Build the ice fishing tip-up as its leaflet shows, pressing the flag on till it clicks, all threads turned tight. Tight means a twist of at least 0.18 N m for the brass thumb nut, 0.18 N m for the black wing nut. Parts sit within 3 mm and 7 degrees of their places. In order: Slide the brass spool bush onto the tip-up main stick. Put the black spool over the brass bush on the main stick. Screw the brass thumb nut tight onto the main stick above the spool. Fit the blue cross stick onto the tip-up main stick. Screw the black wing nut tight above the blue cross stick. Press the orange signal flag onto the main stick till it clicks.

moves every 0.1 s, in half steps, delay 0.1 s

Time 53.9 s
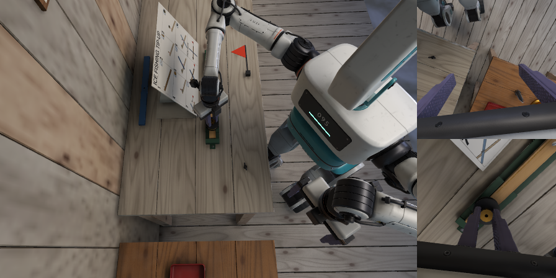C567 R493755375500600500586500552023e505678448 L560691271500600500552500414128e631633248

R500500500500562500500
hold
hold
R502500499500500500500
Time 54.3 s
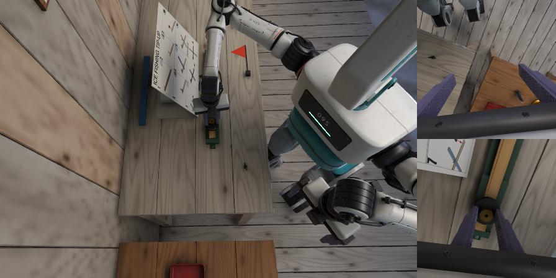C567 R493755375500600500599500517034e505677448 L560691271500600500552500414128e631633248

hold
R500500500500492500500
R500500500500456500500
R500500500500418500500
R500500500500400500500
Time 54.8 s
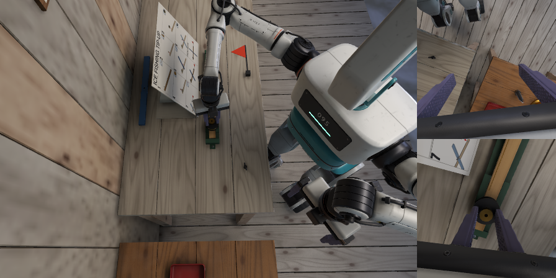C567 R493755375500600500595500531034e505677448 L560691271500600500552500414128e631633248

R498500501500398500500e501498502
R498500501500398500500
R500500500500398500500
R500500500500398500500
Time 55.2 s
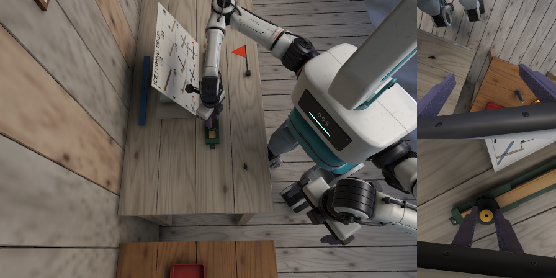C567 R493755375500600500547500588034e505677448 L560691271500600500552500414128e631633248

R500500500500398500500e500498500
R500500500500398500500
R500500500500398500500
R500500500500398500500e500500500
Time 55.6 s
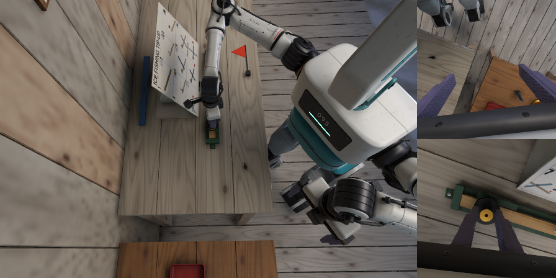C567 R493755375500600500471500596034e505678448 L560691271500600500552500414128e631633248

R500500500500398500500
R500500500500398500500
R500500500499398498500
R500500500499398498500e500496497
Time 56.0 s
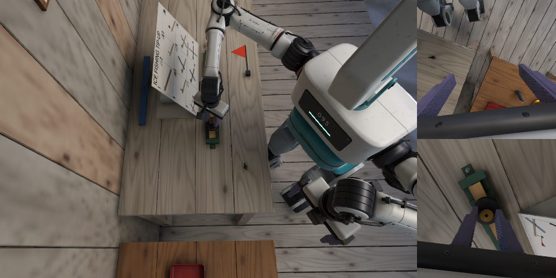C567 R493755375499600500412499547034e505678448 L560691271500600500552500414128e631633248

R500500500500398500500
R500500500500398500500
R500500500500398500500
R500500500500398500500
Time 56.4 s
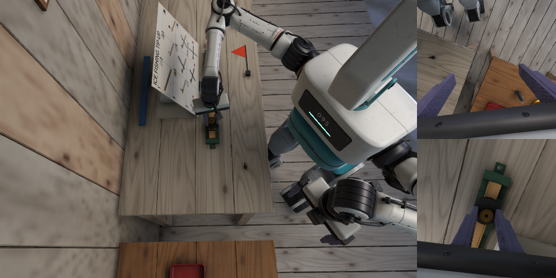C567 R493755375500600500404500471034e505678448 L560691271500600500552500414128e631633248

R500500500500398500500e501494502
R500500500500398500500
R500500500500398500500
R501502502500398500500
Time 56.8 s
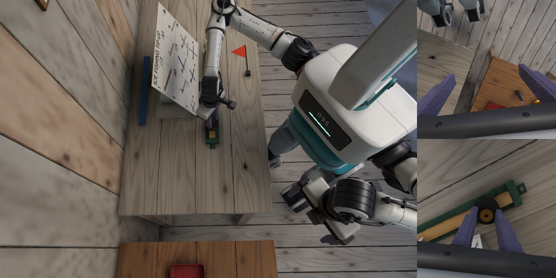C567 R493755375500600500453500412034e505678449 L560691271500600500552500414128e631633248

R500500500500398500500
R500500500500398500500e500500500
R500500500500398500500
R500500500500398500500
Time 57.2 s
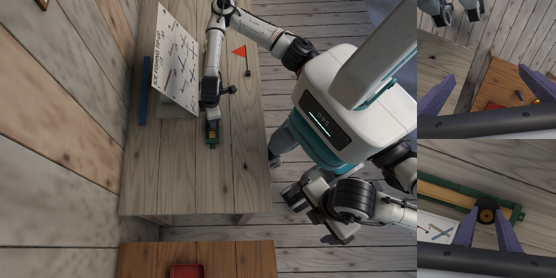C567 R493755375500600500529500404034e505679449 L560691271500600500552500414128e631633248

R500500500500404500500e499494496
R500500500500440500500
hold
R500500500
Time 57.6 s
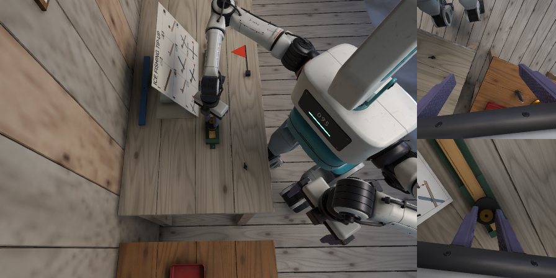C567 R493755375500600500581500441034e505679449 L560691271500600500552500414128e631633248

R500500500500500500466
hold
hold
hold
hold
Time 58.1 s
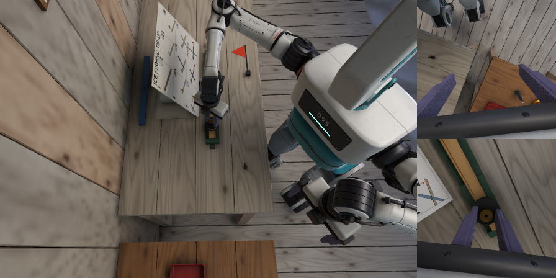C567 R493755375500600500582500442034e505679449 L560691271500600500552500414128e631633248

hold
hold
hold
R500500500500544500500
R500500500500588500500
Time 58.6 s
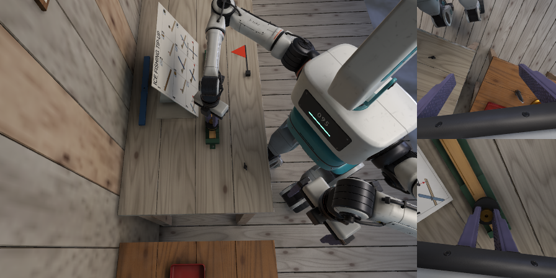C567 R493755375500600500579500439023e505679449 L560691271500600500552500414128e631633248

R500500500500602500500
R500500500502602499500
R500500500502602499500e499494498
R500500500501602502500
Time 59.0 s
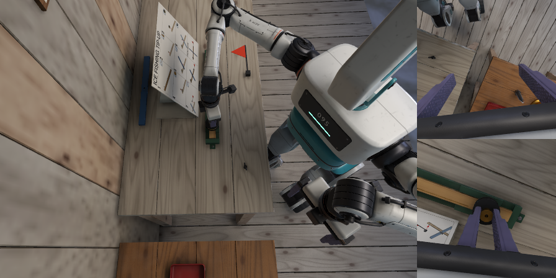C567 R493755375500600500514500401023e505679449 L560691271500600500552500414128e631633248

R500500500501602502500
R498500501500602500500
R498500501502604499500e499496498
R500500500500604500500
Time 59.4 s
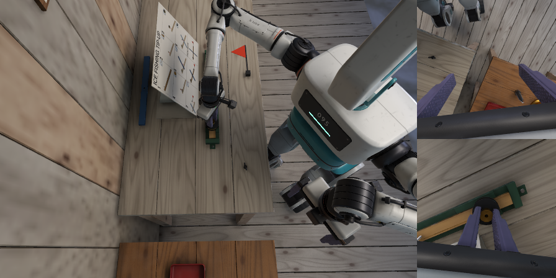C567 R493755375500600500440500420023e505679449 L560691271500600500552500414128e631633248

R500500500500602500500
R500500500500602500500
R500500500500602500500e499494496
R500500500500602500500
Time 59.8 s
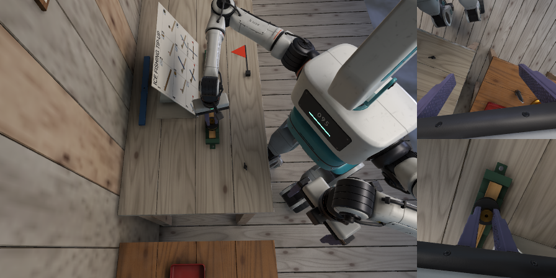C567 R493755375500600500401500487023e505679449 L560691271500600500552500414128e631633248

R500500500500602500500
R500500500500602500500
R501500502500602500500e500494497
R503500500500602500500
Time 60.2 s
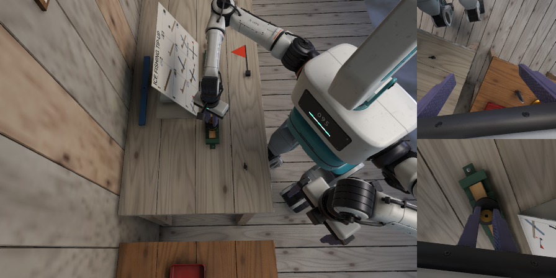C567 R493755375500600500420500561023e505679449 L560691271500600500552500414128e631633248

R502500499500602500500
R500500500500604500500
R500500500500604500500e500498500
R500500500500602500500
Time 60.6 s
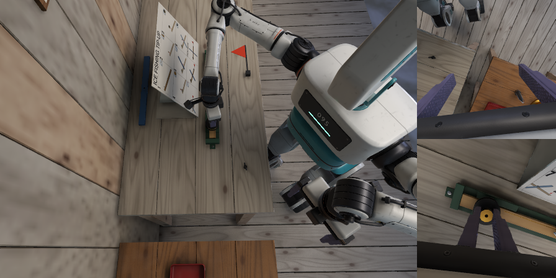C567 R493755375500600500487500599023e505678449 L560691271500600500552500414128e631633248

R500500500500602500500
R500500500500602500500e499494496
R499500498500602500500
R499500498500602500500
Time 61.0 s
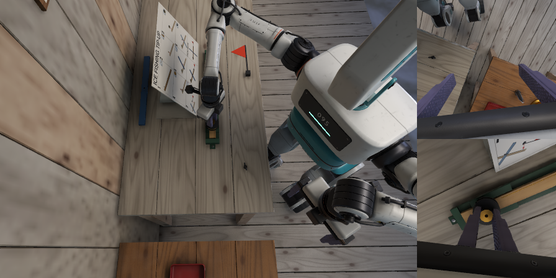C567 R493755375500600500561500579023e505677448 L560691271500600500552500414128e631633248

R500500500500602500500
R500500500500596500511e501496502
R500500500500560500500
hold
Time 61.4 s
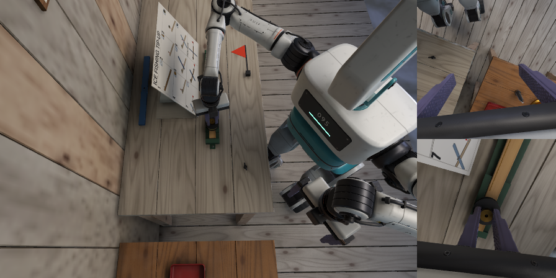C567 R493755375500600500598500520025e505677448 L560691271500600500552500414128e631633248

hold
R500500500500492500500
R500500500500456500500
R500500500500418500500
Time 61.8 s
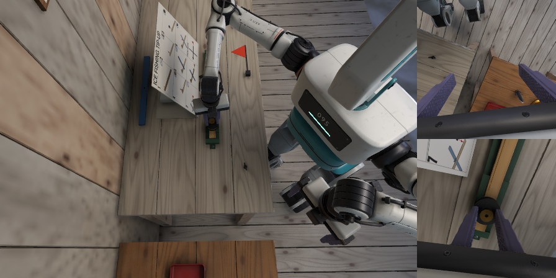C567 R493755375500600500597500523034e505677448 L560691271500600500552500414128e631633248

R500500500500402500500
R500500500500398500500e500498500
R500500500500398500500
R500500500500398500500
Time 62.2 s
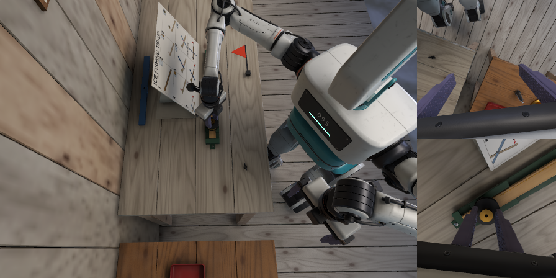C567 R493755375500600500556500583034e505678448 L560691271500600500552500414128e631633248

R500500500500398500500
R500500500500398500500e501494502
R500500500500398500500
R500500500500398500500
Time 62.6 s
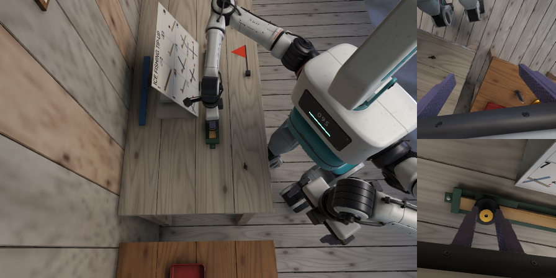C567 R493755375500600500481500598034e505678448 L560691271500600500552500414128e631633248

R500500500500398500500
R500500500500398500500
R500500500500398500500e501496502
R500500500500398500500
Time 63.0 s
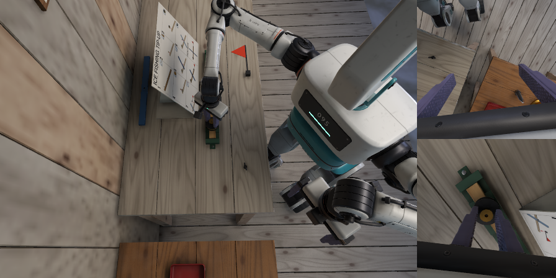C567 R493755375500600500417500556034e505678448 L560691271500600500552500414128e631633248

R500500500499396498500
R500500500499396498500
R500500500500398500500
R500500500501398502500e499498498
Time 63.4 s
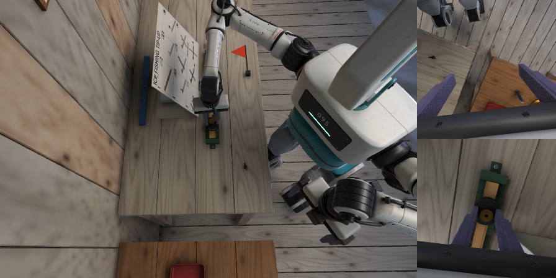C567 R493755375500600500402500480034e505679449 L560691271500600500552500414128e631633248

R500500500500398500500
R500500500500398500500
R501500502500398500500e501500502
R500500500500398500500
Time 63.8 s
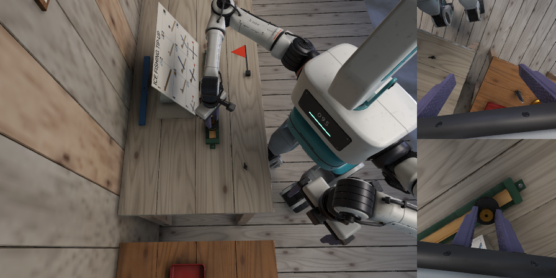C567 R493755375500600500445500417034e505679449 L560691271500600500552500414128e631633248

R500500500500398500500
R500500500502406499500
R500500500502442499500
R500500500500480500500
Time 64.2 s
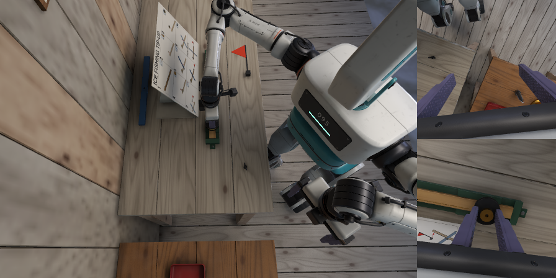C567 R493755375500600500513500401034e505680449 L560691271500600500552500414128e631633248

R500500500
R500500500500500500466
hold
hold
hold
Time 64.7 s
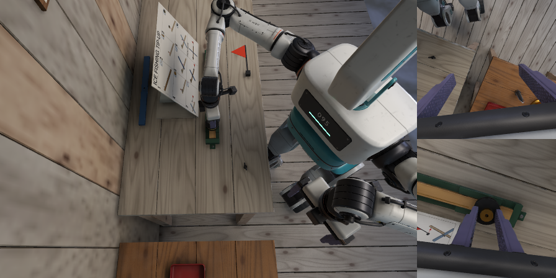C567 R493755375500600500517500401034e505680449 L560691271500600500552500414128e631633248

hold
hold
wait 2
R500500500500544500500e500490497
R500500500500588500500
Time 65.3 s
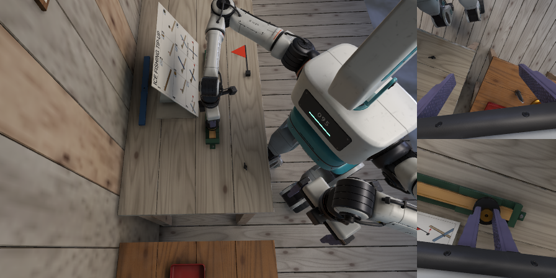C567 R493755375500600500512500401023e505680449 L560691271500600500552500414128e631633248

R500500500500602500500
R500500500500602500500
R500500500500602500500
R500500500500602500500e501496502
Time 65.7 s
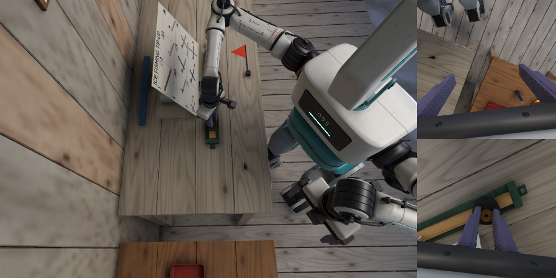C567 R493755375500600500439500421023e505679449 L560691271500600500552500414128e631633248

R500500500500602500500
R500500500501602502500
R500500500500602500500
R500500500500602500500e499494496
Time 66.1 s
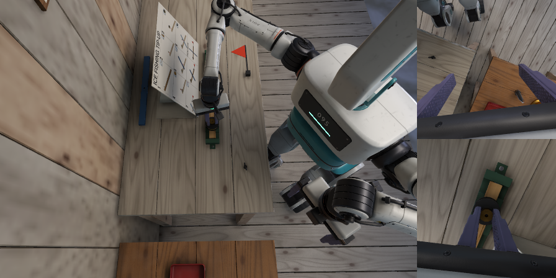C567 R493755375500600500401500487023e505679449 L560691271500600500552500414128e631633248

R500500500500602500500
R500500500500602500500
R500500500500602500500
R500500500500602500500e500492497
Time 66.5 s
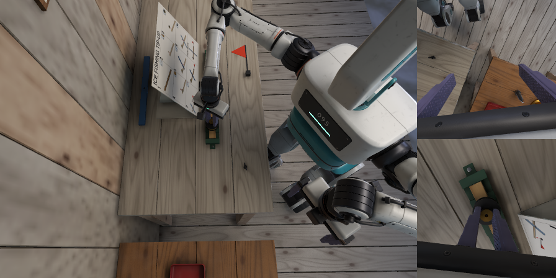C567 R493755375500600500420500561023e505678449 L560691271500600500552500414128e631633248

R500500500500602500500
R500500500500604500500
R500500500502604499500
R500500500502602499500
